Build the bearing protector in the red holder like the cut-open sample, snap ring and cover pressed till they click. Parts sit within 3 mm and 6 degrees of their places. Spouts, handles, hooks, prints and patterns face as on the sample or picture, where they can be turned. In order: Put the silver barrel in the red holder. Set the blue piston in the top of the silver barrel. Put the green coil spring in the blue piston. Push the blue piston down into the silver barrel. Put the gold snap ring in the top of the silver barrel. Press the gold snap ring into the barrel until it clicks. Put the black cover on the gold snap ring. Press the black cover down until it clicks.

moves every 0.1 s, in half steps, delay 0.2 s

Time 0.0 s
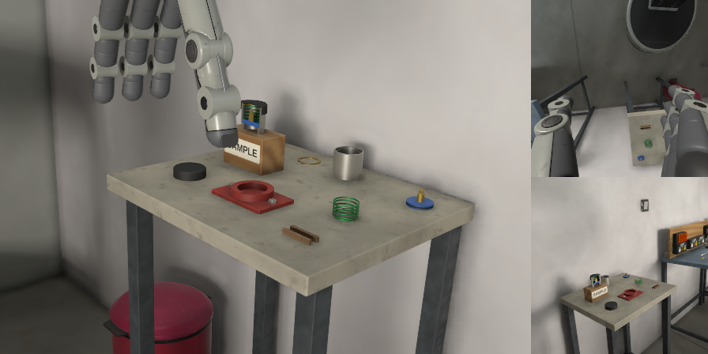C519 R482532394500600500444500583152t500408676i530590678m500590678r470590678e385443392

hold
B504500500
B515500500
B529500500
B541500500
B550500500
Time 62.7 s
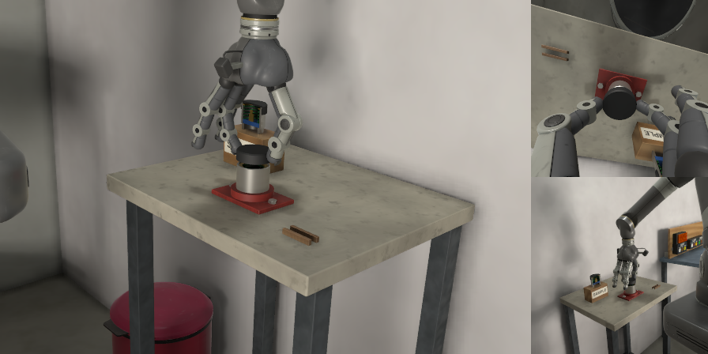C519 R500574503500600500419500558054t500460676i530595676m500538678r470595676e451452436

R498510500
R500510500
R500510500
R500510500
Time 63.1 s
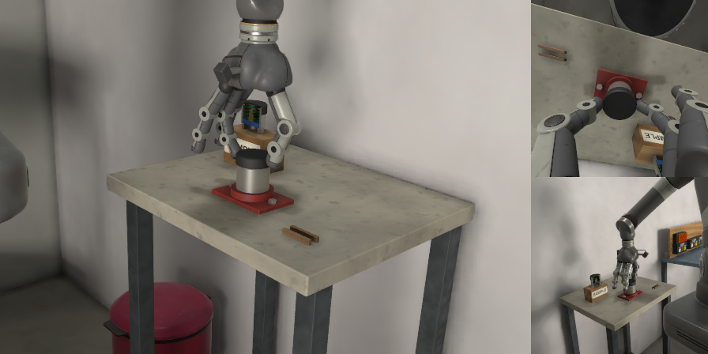C519 R499576503500600500419500558054t500460676i530595676m500538678r470595676e452453436

R500510500
R500510500
R500508500
R500504500
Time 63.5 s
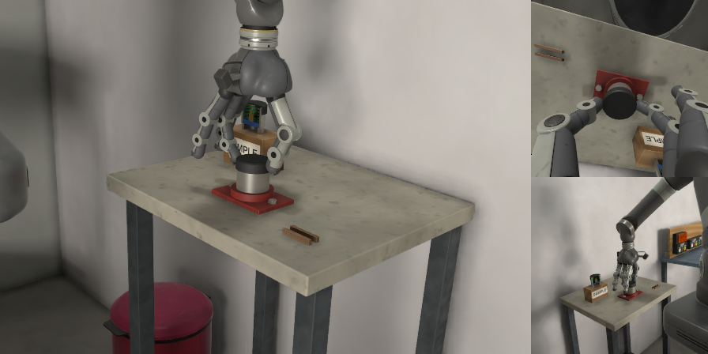C519 R500578503500600500419500558054t500460676i530595676m500538678r470595676e453453436

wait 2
Rt500503499m500495499
Rt500499500m500499500
Rt500498500m500501500
Rt500497500m500503500
Rt500496500m500504500
Rt500496500m500504500
Ri500511494r500511494
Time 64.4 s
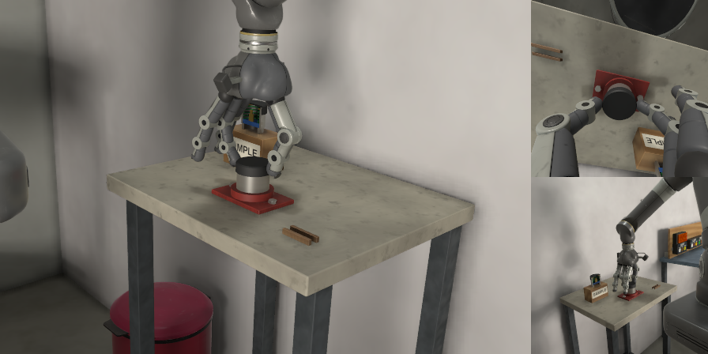C519 R499580503500600500419500558058t500458676i530595676m500539678r470595676e454454436

Ri500519490r500519489
R500492500i500520488r500520488
R500480500i500516489r500518488
R493472502i500510491r500512491
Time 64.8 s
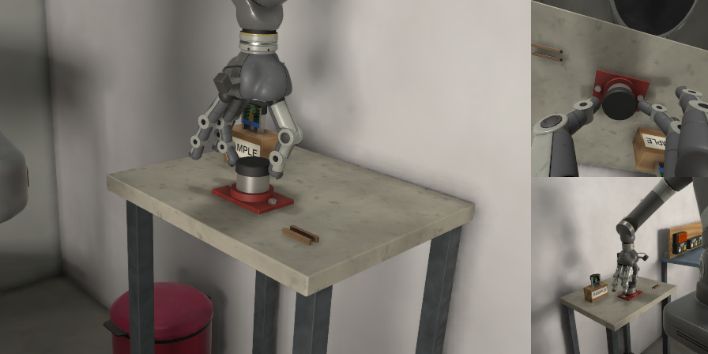C519 R500580503500600500419500558064t500455676i530600674m500543678r470600674e454454436

R485472511i500511491r500508494
R472480520i500509492r500504496
R460492529i500508493r500502498
R460502529i500503497
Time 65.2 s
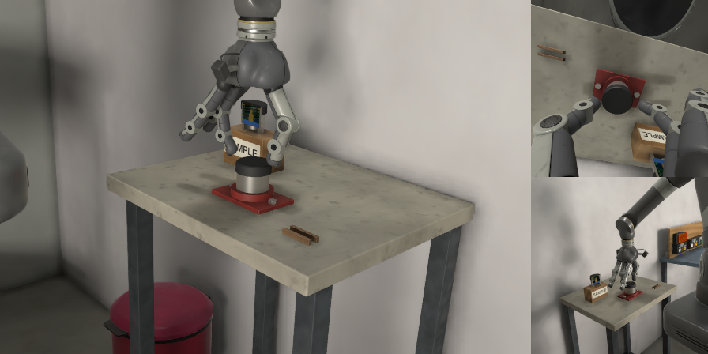C519 R498574504500600500419500558065t500455676i530618663m500543678r470622659e450451436

R472506522r500505496
R485510511r500505496
R493512502
R498512500r500500499
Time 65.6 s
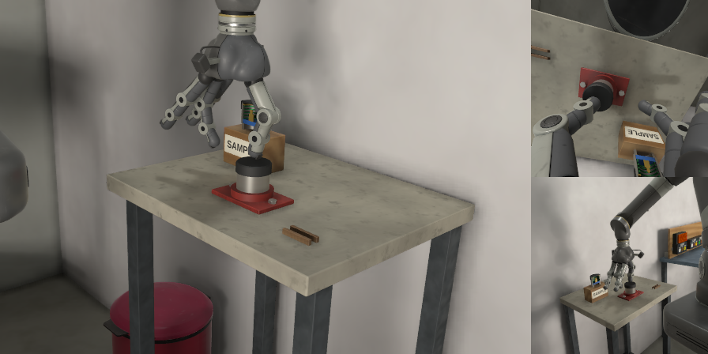C519 R490574510500600500419501558065t500455676i530624657m500543678r470621660e448450440

R500512500
R500516500r500502498
R500520500r500503497
R500524500r500503497
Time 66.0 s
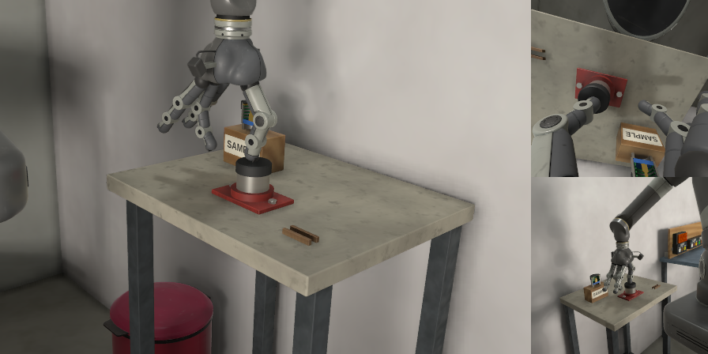C519 R489576510501600499419501558065t500455675i530625657m500543678r470621660e448450440

R500528500r500503497
R502530500r500503497
R502532500t500499502r500503497
R500534500
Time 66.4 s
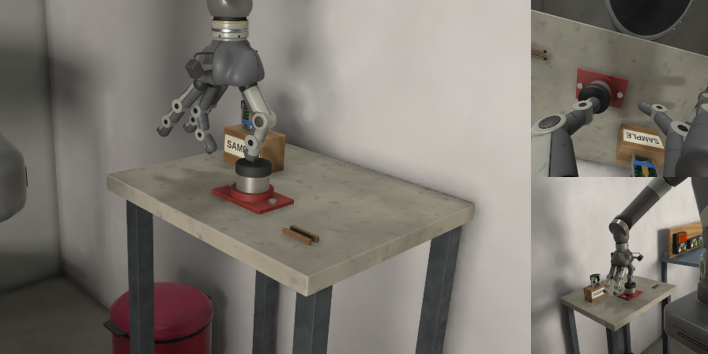C519 R489576510504600498419504559065t500455675i530625657m500543678r470619662e448450442

Rr500503497
Rt500498503r500507494
hold
Rr500508493
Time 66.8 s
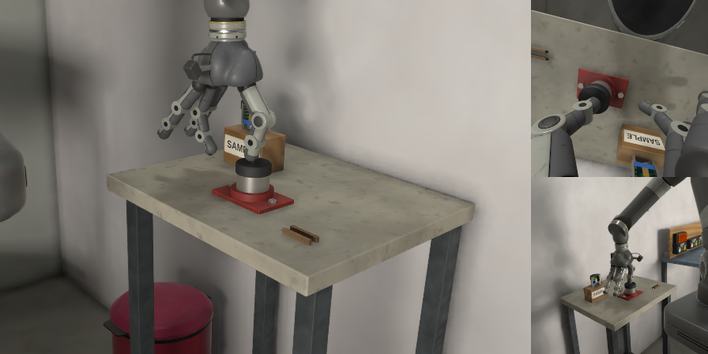C519 R489577510505600497419506559065t500455674i530625657m500543678r470618663e448450443

R502522499t500489503m500509500r500503497
R502502499t500480502m500515500
R502478499t500477502
R505456497t500481500
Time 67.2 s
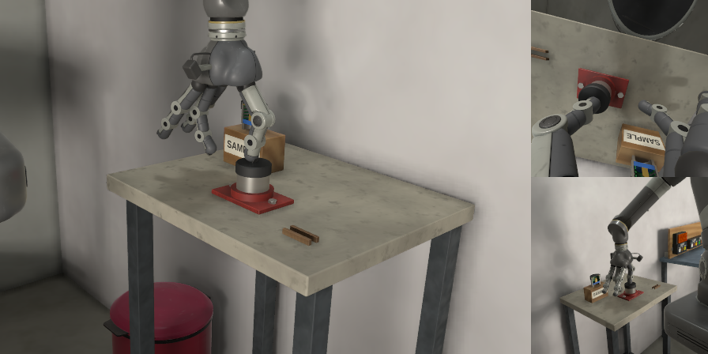C519 R489576510505600497419506559067t500454675i530625657m500545678r470625657e447450443

R508438494t500497499
R515432489t500504498
R522438485t500506499
R522452485
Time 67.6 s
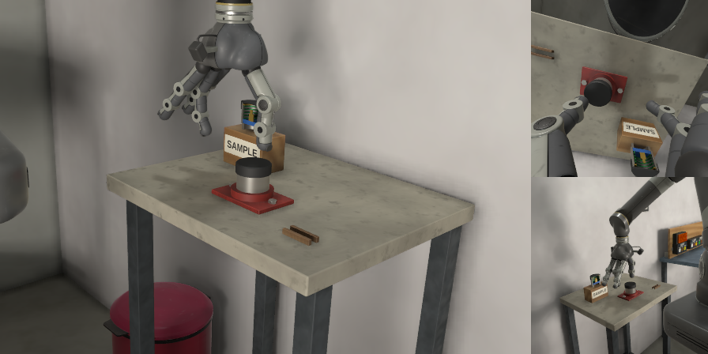C519 R490568510501600500419501558101t500433677i530625657m500557678r470625657e443448439

R515470489e497498489
R505488495t500501500e502502492
Re502502499
R500502500
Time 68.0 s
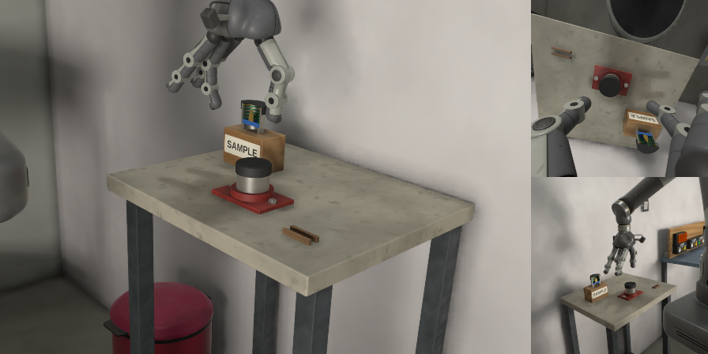C519 R494557507500600500419500558095t500439676i530625657m500558678r470625657e439445437

hold
hold
hold
hold
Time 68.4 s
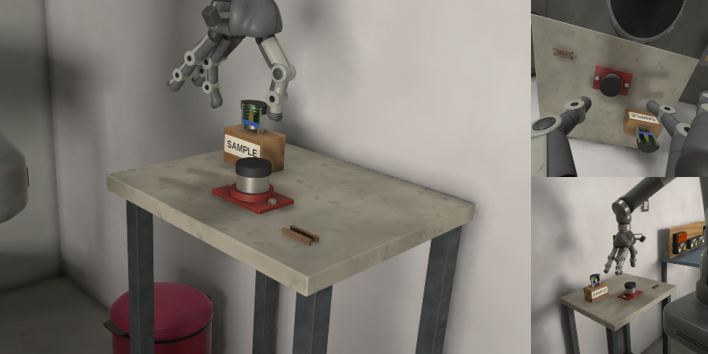C519 R495556506500600500419500558095t500439676i530625657m500558678r470625657e439446436

hold
hold
hold
hold
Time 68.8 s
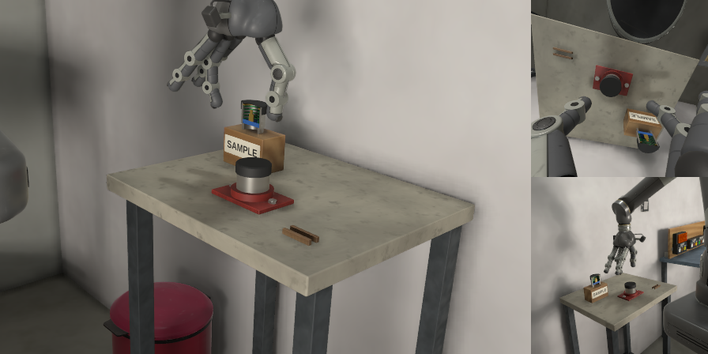C519 R494557506500600500419500558095t500439676i530625657m500558678r470625657e439446436

hold
hold
hold
hold
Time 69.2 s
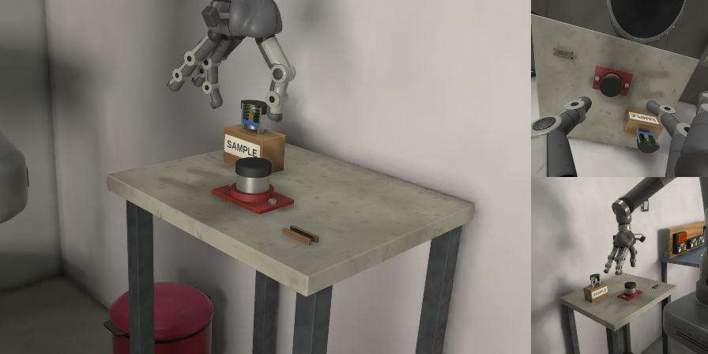C519 R494557506500600500419500558095t500439676i530625657m500558678r470625657e439446436

done
